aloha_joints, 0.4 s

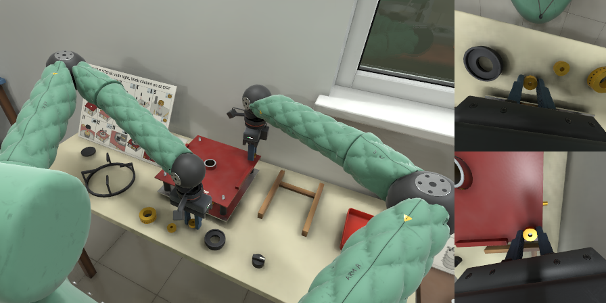R joints 101 14 -97 90 -79 86 -37, 768 141 102, 0 0 -100, 92 39 0, 26. L joints 110 48 -113 142 91 -75 105, 475 137 22, 0 0 -100, -22 97 0, 27. Torso joints 458. Base. Camera 121 -279 731, 60 49 -63, 64 -76 2
[1.914, 0.829, -1.970, 2.479, 1.596, -1.303, 1.827, 0.24, 1.769, 0.236, -1.696, 1.567, -1.386, 1.493, -0.654, 0.24, 0.458, 0.000, 0.000, 0.000]

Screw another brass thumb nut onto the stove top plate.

[2.033, 0.939, -1.923, 2.469, 1.755, -1.379, 1.818, 0.21, 1.808, 0.227, -1.751, 1.565, -1.344, 1.449, 0.157, 0.15, 0.459, 0.000, 0.000, 0.000]
